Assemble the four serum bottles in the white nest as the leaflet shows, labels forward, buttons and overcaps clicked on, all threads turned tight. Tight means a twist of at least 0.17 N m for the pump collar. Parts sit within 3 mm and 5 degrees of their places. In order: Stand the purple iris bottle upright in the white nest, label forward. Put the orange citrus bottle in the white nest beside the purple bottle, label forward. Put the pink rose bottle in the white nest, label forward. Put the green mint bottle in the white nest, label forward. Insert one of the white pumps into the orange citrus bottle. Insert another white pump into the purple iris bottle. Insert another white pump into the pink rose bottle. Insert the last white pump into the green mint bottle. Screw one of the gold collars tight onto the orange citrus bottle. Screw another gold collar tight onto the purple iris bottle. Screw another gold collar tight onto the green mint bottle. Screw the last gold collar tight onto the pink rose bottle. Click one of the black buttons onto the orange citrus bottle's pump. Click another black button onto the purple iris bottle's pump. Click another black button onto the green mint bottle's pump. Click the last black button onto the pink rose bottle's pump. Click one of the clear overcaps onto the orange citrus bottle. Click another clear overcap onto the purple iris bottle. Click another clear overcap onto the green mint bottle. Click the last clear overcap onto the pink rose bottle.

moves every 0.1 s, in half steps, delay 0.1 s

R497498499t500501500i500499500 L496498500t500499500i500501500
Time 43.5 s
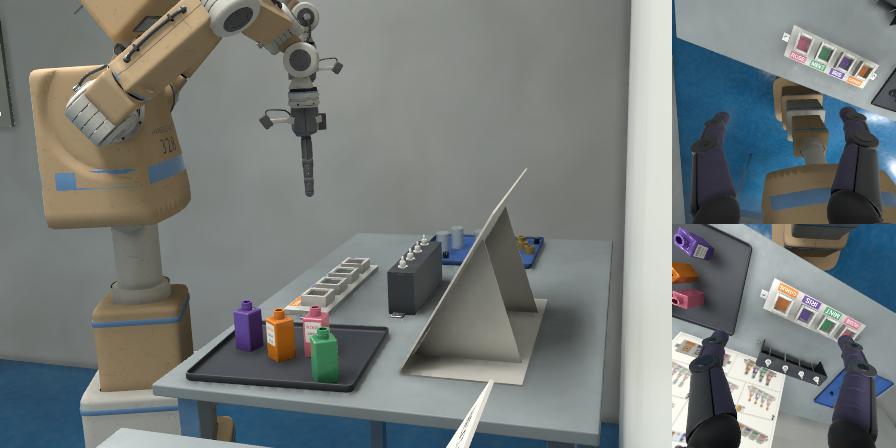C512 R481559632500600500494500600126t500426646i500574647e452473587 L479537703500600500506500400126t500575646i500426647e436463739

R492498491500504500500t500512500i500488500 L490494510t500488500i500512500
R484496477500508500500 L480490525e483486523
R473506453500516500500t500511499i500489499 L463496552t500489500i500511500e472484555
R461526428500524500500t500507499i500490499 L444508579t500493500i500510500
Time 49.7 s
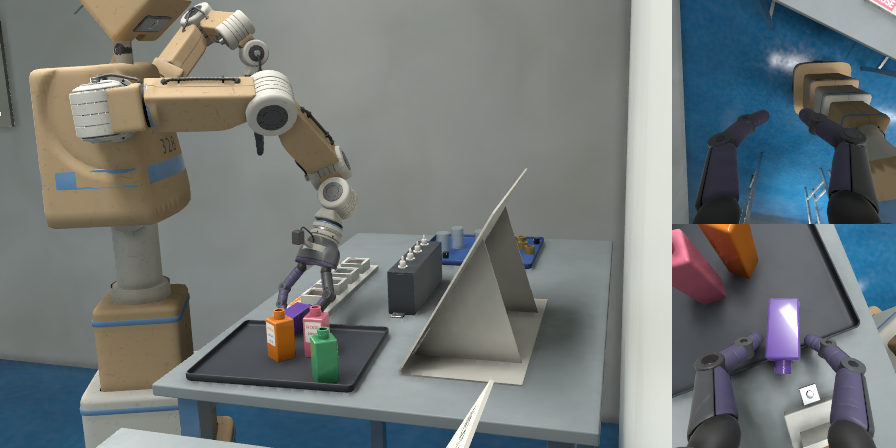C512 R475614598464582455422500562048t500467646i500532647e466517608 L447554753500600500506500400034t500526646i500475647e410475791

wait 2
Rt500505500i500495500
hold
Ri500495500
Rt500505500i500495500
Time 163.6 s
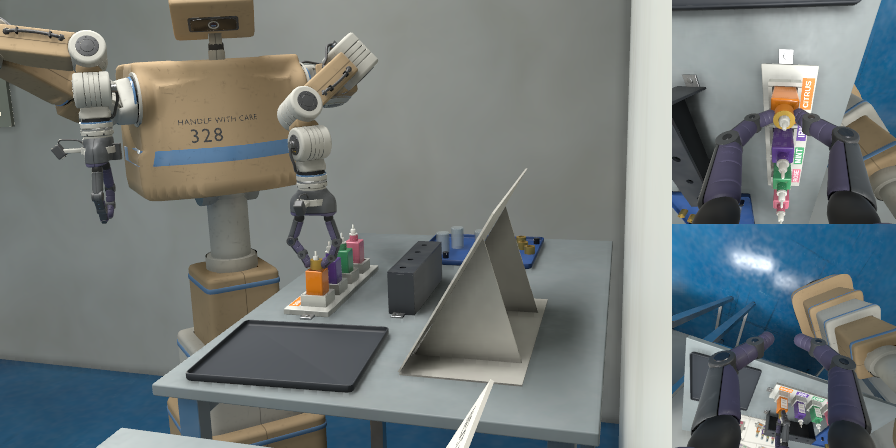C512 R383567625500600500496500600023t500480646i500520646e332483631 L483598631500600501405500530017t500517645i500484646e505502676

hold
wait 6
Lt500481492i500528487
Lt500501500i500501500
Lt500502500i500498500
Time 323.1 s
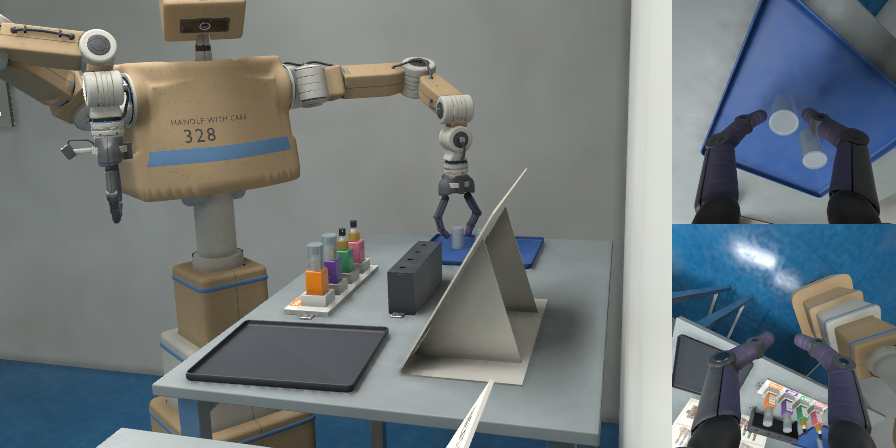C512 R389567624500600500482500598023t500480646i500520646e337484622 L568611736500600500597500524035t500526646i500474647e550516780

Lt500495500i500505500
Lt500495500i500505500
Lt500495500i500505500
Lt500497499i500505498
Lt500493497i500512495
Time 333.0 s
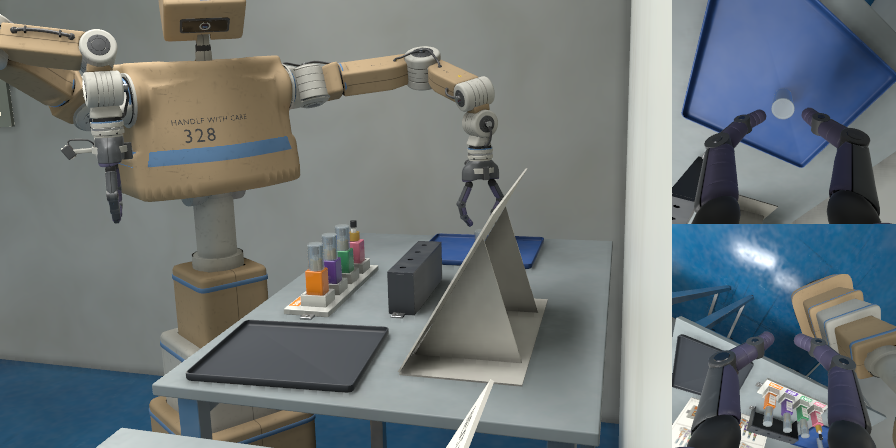C512 R389567624500600500482500598023t500480646i500520646e337484622 L581603725500600500597500524042t500529646i500471647e552511764

L497532499
L497536502e502528492
L497532502
L497518502
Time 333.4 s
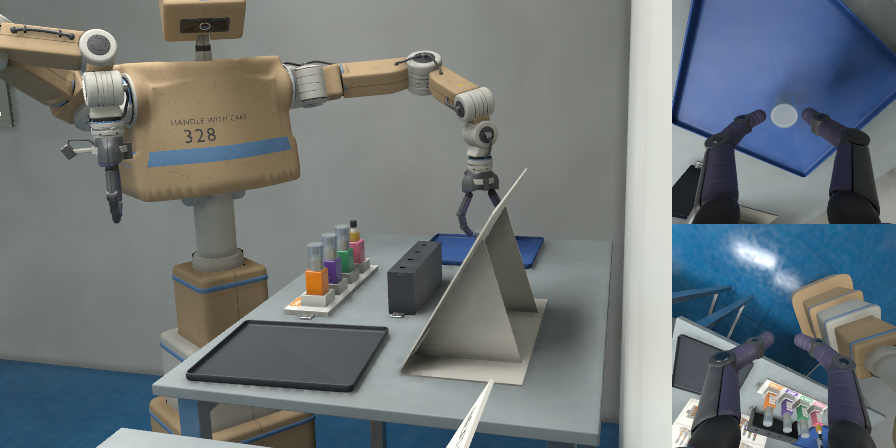C512 R389567624500600500482500598023t500480646i500520646e337484622 L581609724500600500597500524042t500529646i500471647e552514763

L497502499
hold
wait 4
L496496500
hold
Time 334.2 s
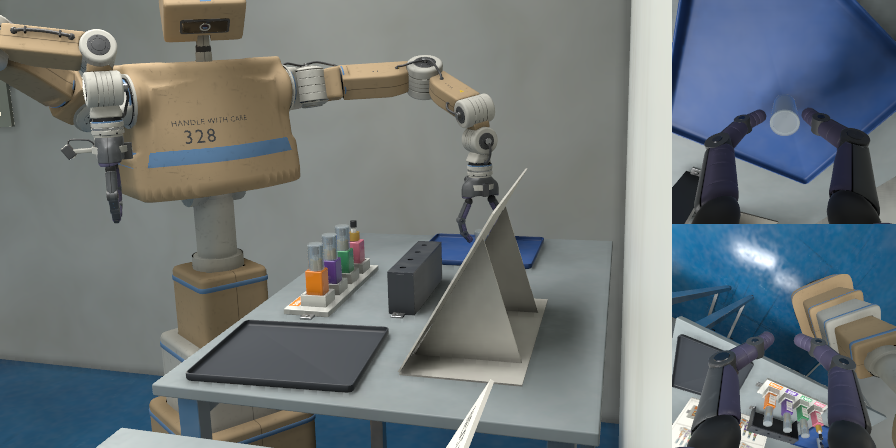C512 R389567624500600500482500598023t500480646i500520646e337484622 L581612724500600500597500524042t500529646i500471647e552516763

hold
L498496501
Lt500495500i500505500
hold
Li500506500
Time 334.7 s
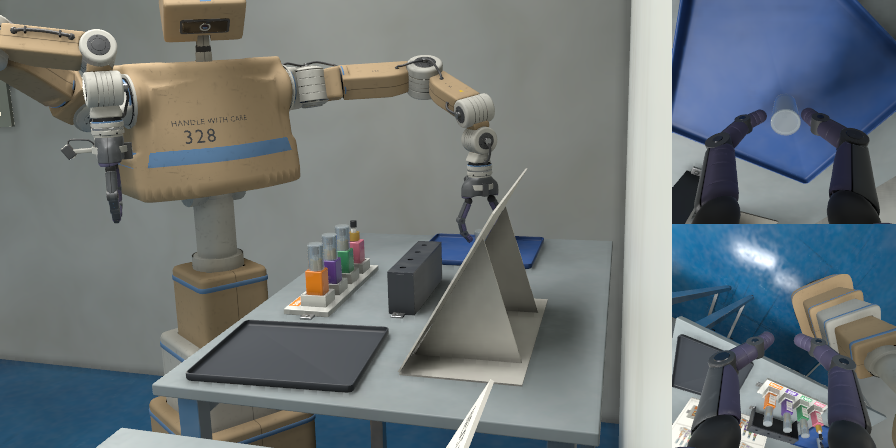C512 R389567624500600500482500598023t500480646i500520646e337484622 L581611724500600500597500524037t500527646i500473647e552516763

Lt500495500i500506500
Li500505500
Lt500495500i500506500
Lt500496499i500507498
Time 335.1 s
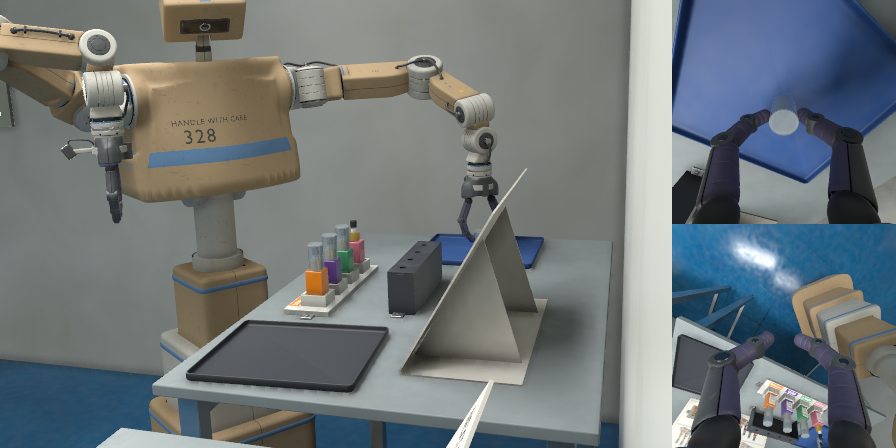C512 R389567624500600500482500598023t500480646i500520646e337484622 L581611724500600500597500524029t500523646i500477647e552516763

Lt500492497i500515495
Lt500487495i500521491
Li500520492
Lt500486495i500520492
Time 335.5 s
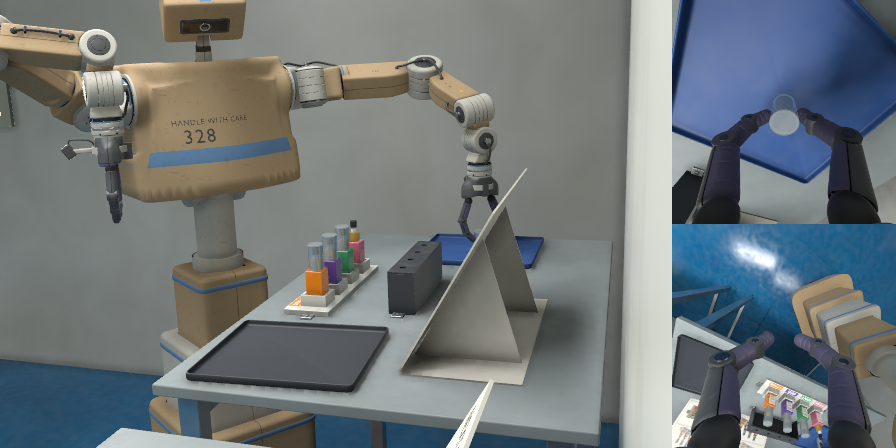C512 R389567624500600500482500598023t500480646i500520646e337484622 L581611724500600500597500524026t500522646i500479646e552516763

Li500520493
hold
L496494500
L483478494
L466460485
L436442473
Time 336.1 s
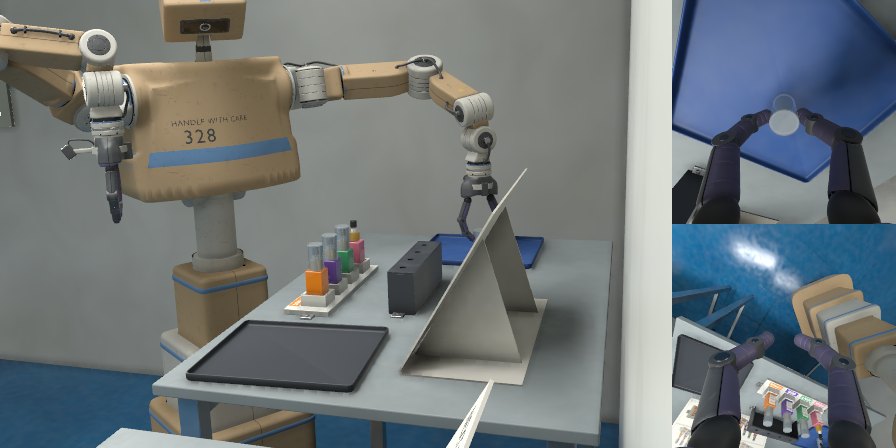C512 R389567624500600500482500598023t500480646i500520646e337484622 L579609723500600500597500524026t500522646i500479646e552514764

L410428460
L394424453e497462488
L387428448e495450468
L385434449e492442454
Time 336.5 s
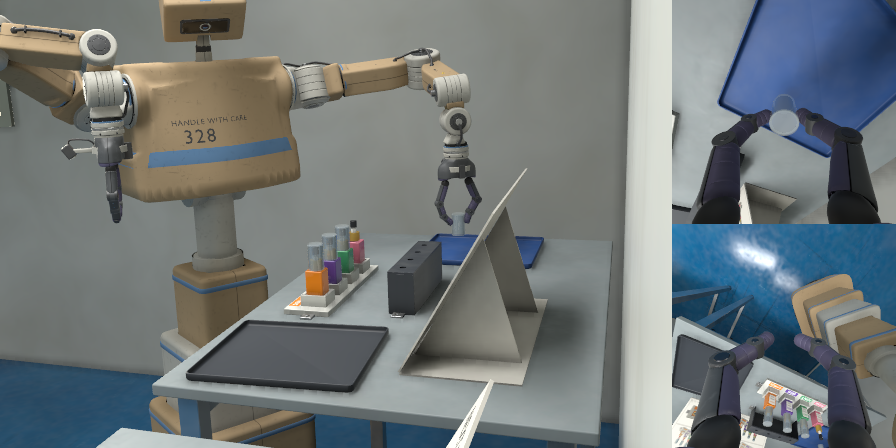C512 R389567624500600500482500598023t500480646i500520646e337484622 L563597716501600500597499524026t500522646i500479646e552509765

L382436448e486434444
L379438447e479434431
L380444449e475444424
L376448445e470452416
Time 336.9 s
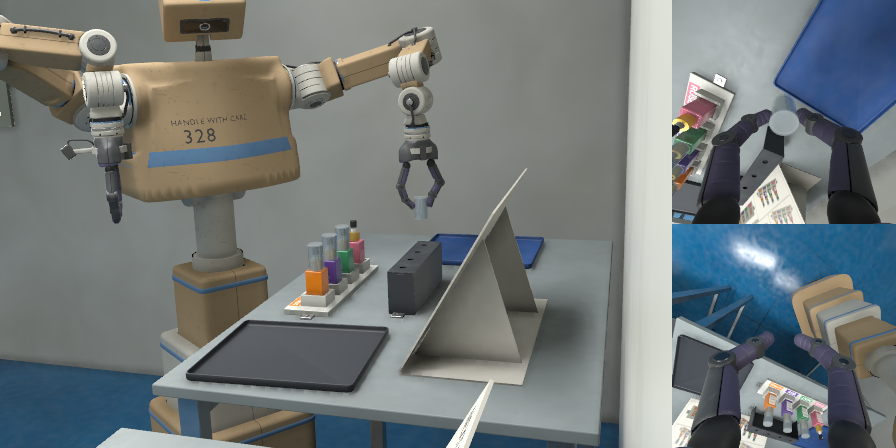C512 R389567624500600500482500598023t500480646i500520646e337484622 L540584705502600500597499524026t500522646i500479646e549496754

L375454443499500503500e457446409
L377472447e447450408
L384488451e445468409
L415512466e463496429
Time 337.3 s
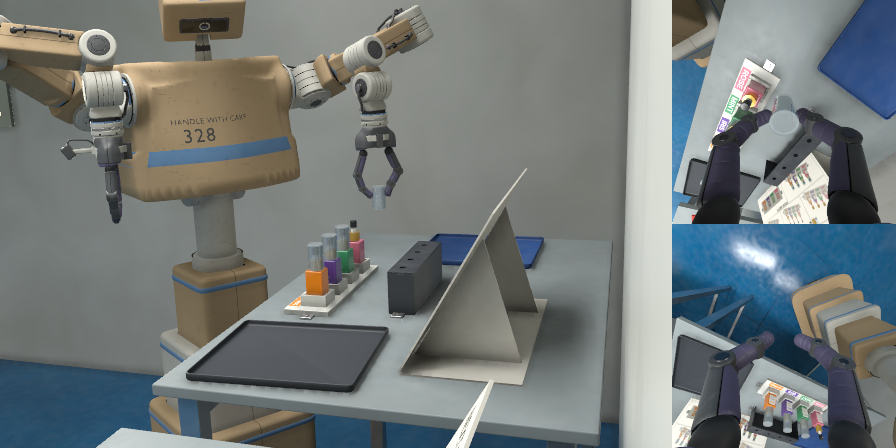C512 R389567624500600500482500598023t500480646i500520646e337484622 L512575692502600500597498524026t500522646i500479646e537483731

L452528481
L481522495
hold
hold
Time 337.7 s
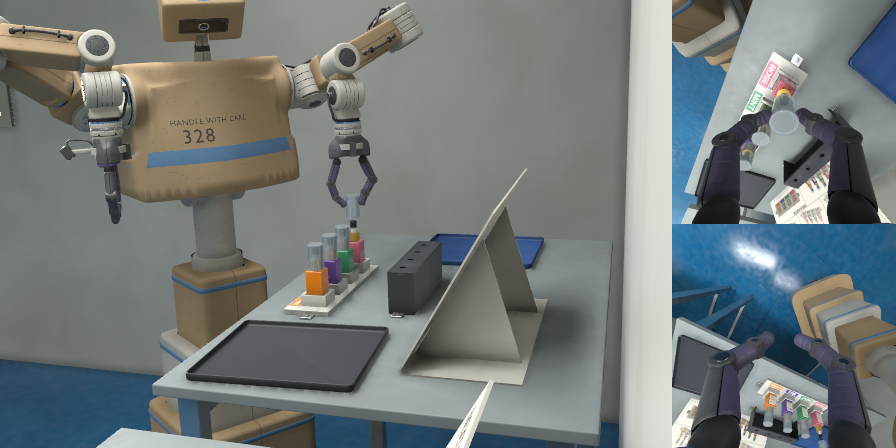C512 R389567624500600500482500598023t500480646i500520646e337484622 L503579688501600500597499524026t500522646i500479646e535486724

hold
L498498501
hold
L501504502
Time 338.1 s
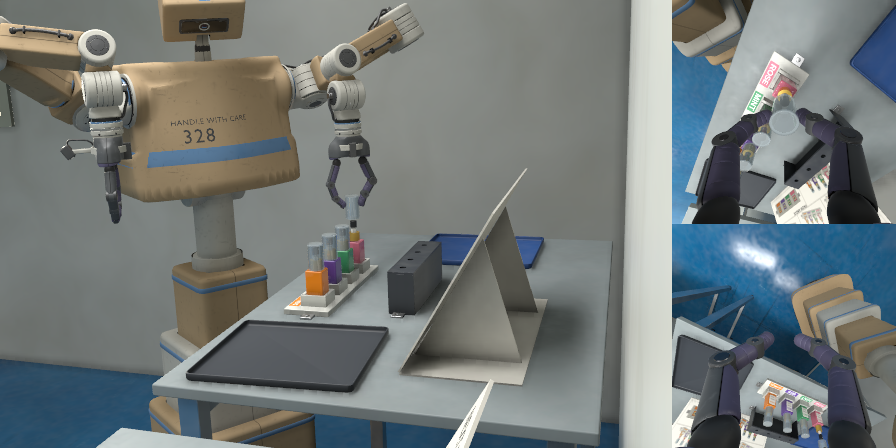C512 R389567624500600500482500598023t500480646i500520646e337484622 L503579688500600500597500524026t500522646i500479646e535486724

L502514503
L502526503
L499532503
L500530504
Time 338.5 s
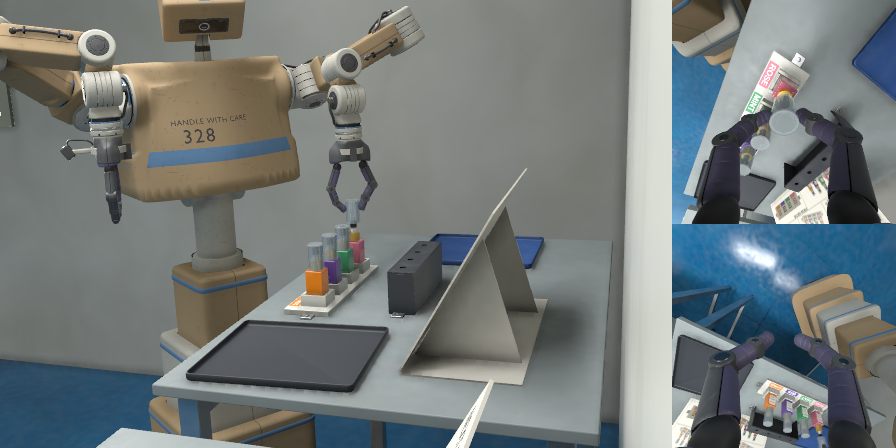C512 R389567624500600500482500598023t500480646i500520646e337484622 L503583688500600500597500524026t500522646i500479646e535489722

L500526504
L499518503
hold
hold
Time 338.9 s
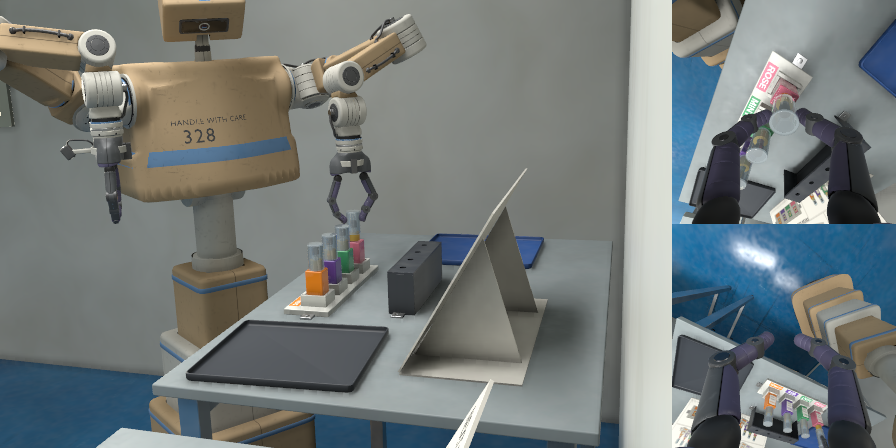C512 R389567624500600500482500598023t500480646i500520646e337484622 L503588688500600500597500524026t500522646i500479646e536492721

hold
hold
hold
L502498503
hold
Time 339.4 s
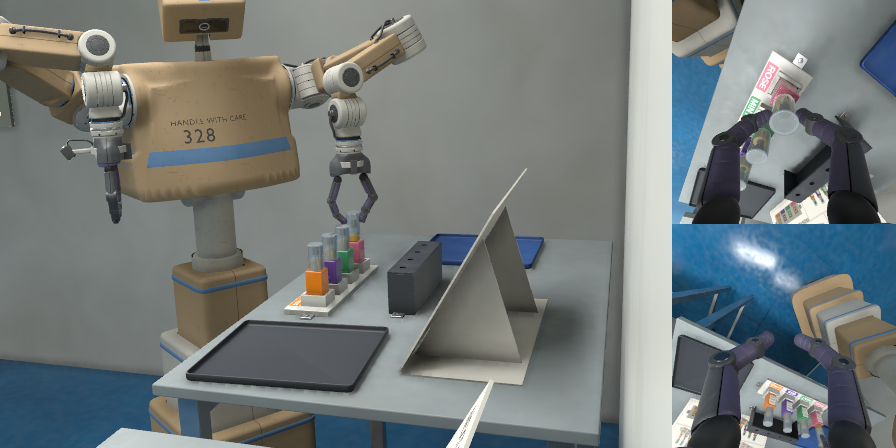C512 R389567624500600500482500598023t500480646i500520646e337484622 L503588688500600500597500524026t500522646i500479647e536492721

hold
hold
L500508504t500477490i500532484
L500518504t500466481i500547470
L499522503t500464479i500550466
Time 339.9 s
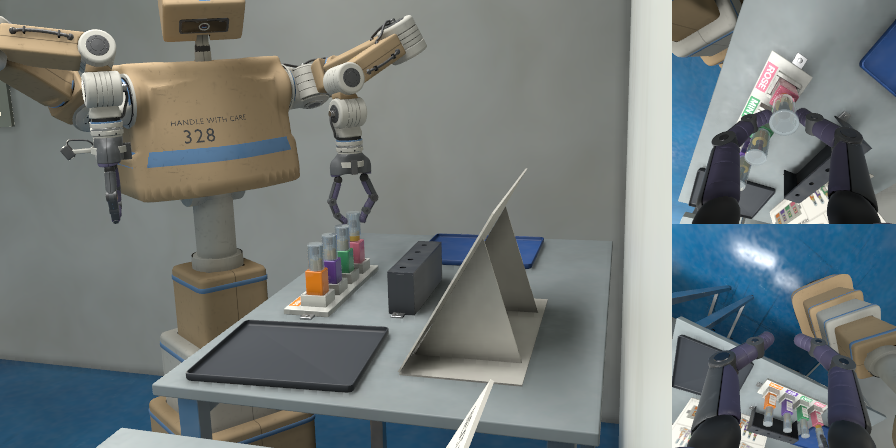C512 R389567624500600500482500598023t500480646i500520646e337484622 L503589688500600500597500524025t500521646i500479646e536493721

L499524503
L501522502t500466481i500550466
L500526504
L500524504
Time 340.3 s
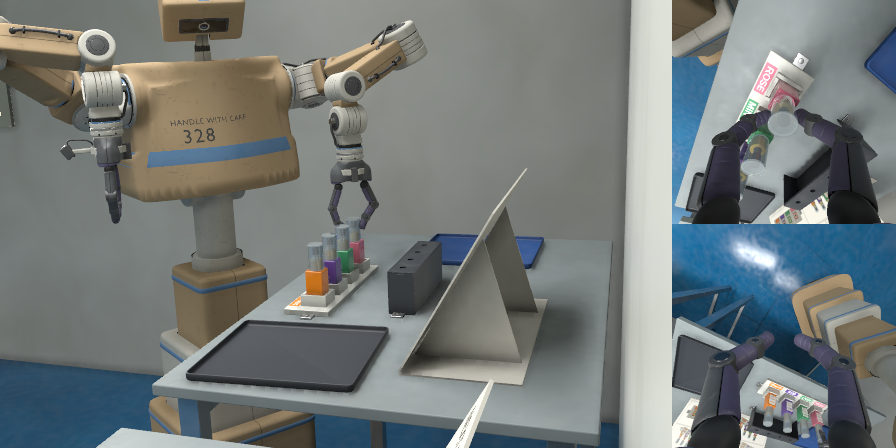C512 R388567624500600500482500598023t500480646i500520646e337484622 L503593688501600500597500524024t500520644i500479646e536495720

hold
hold
hold
L500508504
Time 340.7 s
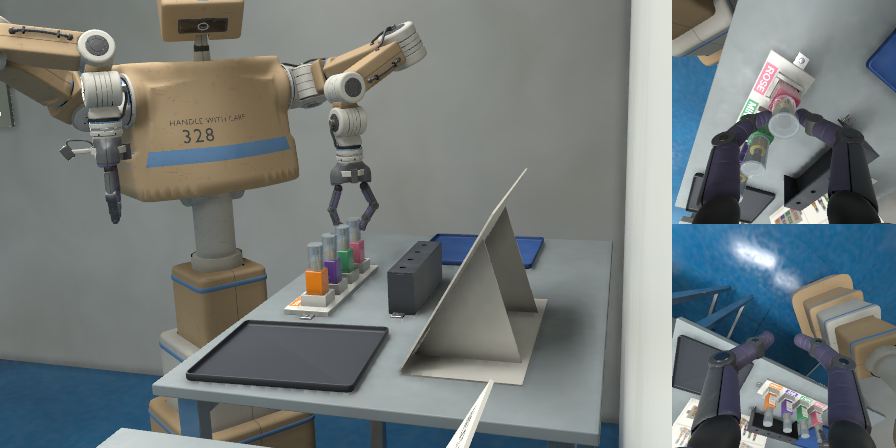C512 R388567624500600500482500598023t500480646i500520646e337484622 L503593688501600499597500524024t500521644i500480645e536496720

L500496504e497492499
L500486504e497486502
L500480504e499484505
L500480504
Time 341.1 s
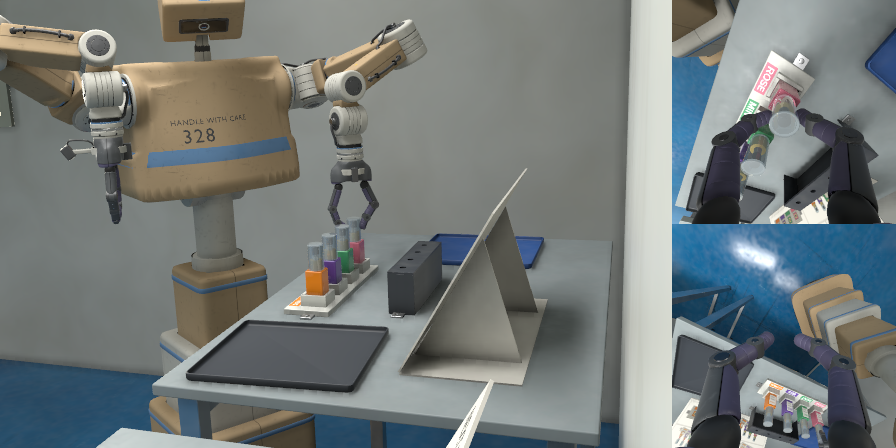C512 R389567623500600500482500598023t500480646i500520646e337484622 L503592688500600500597500524024t500521645i500480645e536495720

hold
hold
hold
L501506502t500472487i500539478
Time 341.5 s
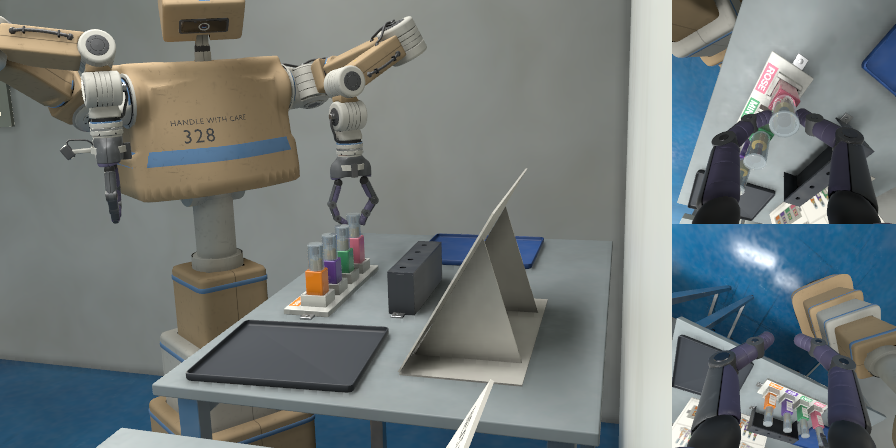C512 R389567624500600500482500598023t500480646i500520646e337484622 L503590688500600500597500524024t500521645i500480645e536493721

L501514502t500490497i500515495
L499512503t500501500i500499500
Lt500503500i500497500
Lt500505500i500496500
